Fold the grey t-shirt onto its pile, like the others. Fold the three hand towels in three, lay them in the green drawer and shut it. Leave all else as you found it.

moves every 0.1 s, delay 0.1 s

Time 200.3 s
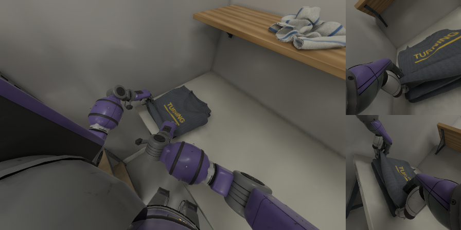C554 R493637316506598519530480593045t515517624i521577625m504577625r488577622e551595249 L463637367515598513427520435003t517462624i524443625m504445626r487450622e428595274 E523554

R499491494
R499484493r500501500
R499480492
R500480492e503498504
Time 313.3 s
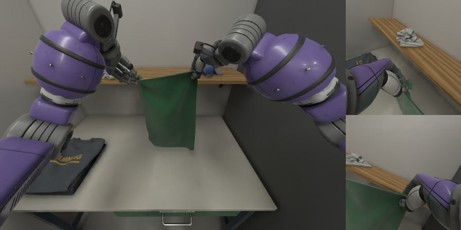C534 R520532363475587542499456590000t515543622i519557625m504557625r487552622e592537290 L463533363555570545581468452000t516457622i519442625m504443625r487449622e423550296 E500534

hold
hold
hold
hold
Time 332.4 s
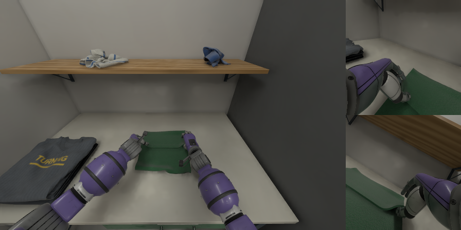C534 R518633370485576563492436576038t515520624i521573625m504574625r487574622e552607251 L457631368539577551579500438036t515479624i521427625m504427625r487427622e421594262 E500534

R501490490t500497500i500503500m500503500r500503500 L488491492t500503500i500498500m500498500
R502489488t500498500e512503491 L485489489i500498500m500498500r500498500
R503488486e513503490 L484487487r500499500
R502489485i500501500m500501500r500501500e512503489 L485488487t500501500r500499500
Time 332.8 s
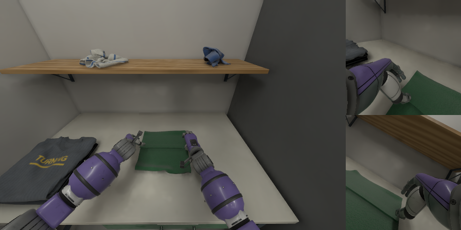C534 R518629366485576563492436576044t515518624i521576625m504576625r487577622e556608248 L451627364539577551579500439042t515482624i521425625m504425625r487424622e416593259 E500534

R502491485t500499500 L488490487
R501492487 L492493487500501500500
R501494488496500499500 L496496488498505504500
R500496488493500498500 L498499489497510508500
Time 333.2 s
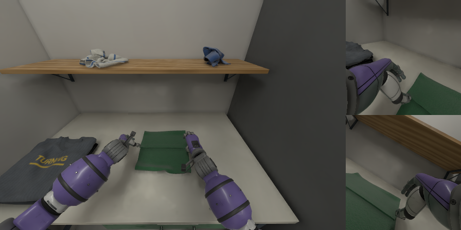C534 R519625360485577563492436576045t515517624i521577625m504577625r487577622e560609244 L447623359539577550578500438043t515482624i521424625m504424625r487424622e410591254 E500534

R499497489491500497500 L500499490497513510500
R499498488491500497500 L501499489496513511500
R498497488491500498500 L502499489496513511500
R498498488491499498500 L502500489496513510500
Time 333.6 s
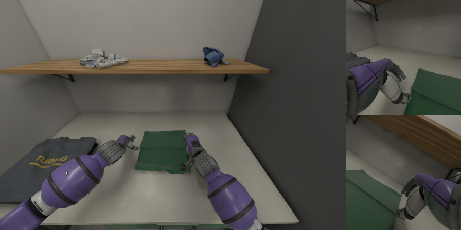C534 R519624354488584553490446584046t515517624i521577625m504577625r487577622e564608244 L447623354535585539566508425043t515482624i521424625m504424625r487424622e404588253 E500534

R497498489491499498500 L502500489496513510500e488487501
R498498489490500497500 L503499488497513511500t500499500r500501500e488487502
R497498488490500497500 L504499488497513511500i500501500m500501500
R497498488490500498500 L505499488496513511500i499500500m501500500
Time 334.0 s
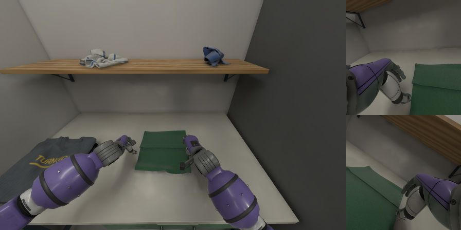C534 R518624349491591541488458590046t515517624i521577625m504577625r487577622e566607245 L448623348528591530549513414043t515482624i521424625m504424625r487424622e400583253 E500534

R496498488491499498500 L506499489496513510500i500501500m500501500
R496499488491499498500 L507500488496513510500
R495498488491500497500 L508500488496513510500
R495498489491500497500e498496509 L509499488496513511500
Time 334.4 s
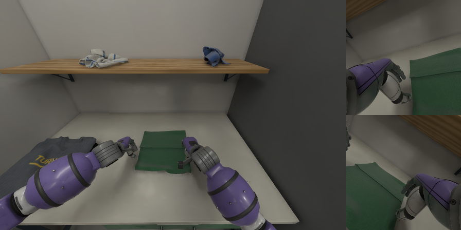C534 R517623343493595529486470594046t515517624i521577625m504577625r487577622e566606247 L450623343518596520531514406041t515481624i521425625m504425625r487424622e397580254 E500534

R494499488490500497500 L511499488496513511500
R495500488490500498500 L512499487497513510500
R494499488491499498500 L514500487497512510500
R494499488491499498500 L514500487496512510500
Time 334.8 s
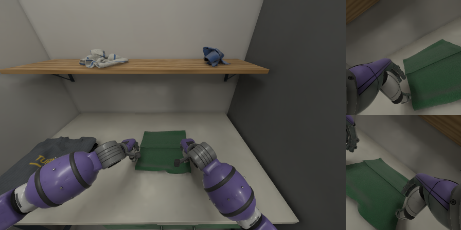C534 R514623338497599516485484598046t515517624i521577625m504577625r487577622e564605251 L454623338507599513511513401041t515481624i521425625m504425625r487425622e397578256 E500534

R496500492 L510500492497508507500
R498500497
hold
hold
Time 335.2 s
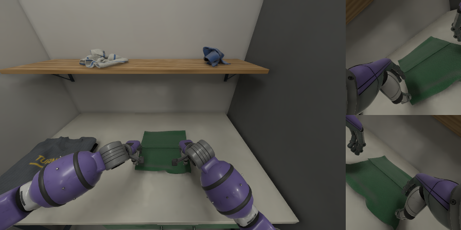C534 R513623335498599510484490598046t515517624i521577625m504577625r487577622e563605252 L457623335500599510501510401041t515481624i521425625m504425625r487425622e398577258 E500534

R502510497499503500500 L500510499t500497500i500501500m500501500r500501500
R504519493499506500500 L501519497499500499500t501493499i500503500m500502500
R504524491498507499500 L502524495t500498500i500501500m500501500
R503521492499507499500t500501500r500499500 L501520496499500500500t500501500i500501500m500501500r500501500
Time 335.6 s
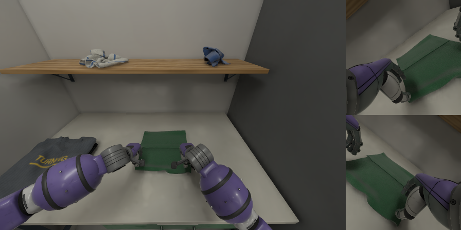C534 R514628333498600509490491599046t515517624i521577625m504577625r487577622e562606250 L457628334500600509501509400036t515477624i521427625m504426625r487425622e398579257 E500534

R503519494499507500500i500499500m500499500 L501519497498500500500
R502516496499506500500 L501516499e503503501
R501514498499504500500 L501514499499500500500
R500512499 L500512500
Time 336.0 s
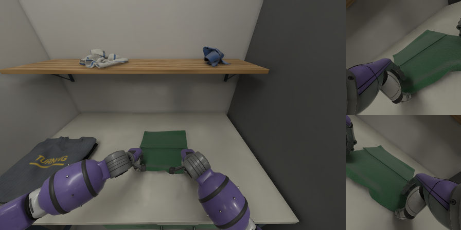C534 R515635331500600507499493600044t515517624i521576625m504576625r487577622e561608245 L458635333500600507501507400038t515479624i521427625m504427625r487426622e400581256 E500534

R500511500 L500511500
R500510500 L500510500
R500508500 L500508500
R500506500 L500506500
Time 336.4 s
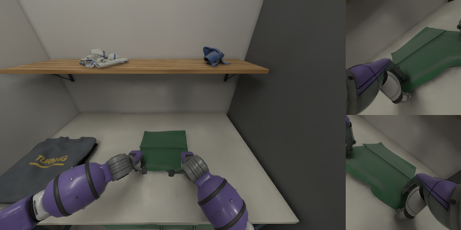C534 R515640331500600507499493600044t515517624i521576625m504576625r487577622e560609244 L458640333500600507501507400038t515480624i521427625m504427625r487426622e401583256 E500534

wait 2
R500503500 L500502500
L500503500
R500504500
hold
Rm501500500
